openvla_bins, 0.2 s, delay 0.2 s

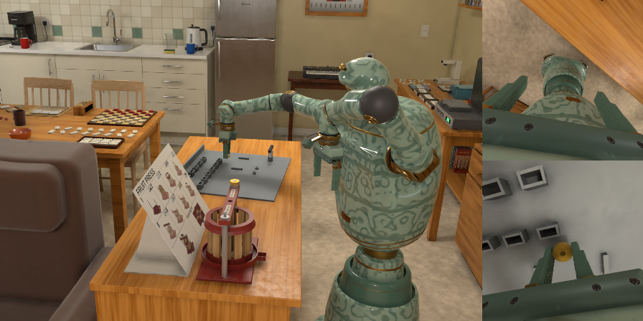R -66 -27 2318, -3 94 34, 22 -33 92, 29. L 266 59 1595, -1 94 35, -31 -33 89, 110. Base. Camera 832, 2 -94 -35

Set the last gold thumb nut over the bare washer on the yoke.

128 121 125 128 128 128 1 128 128 128 128 128 128 255 128 128 128
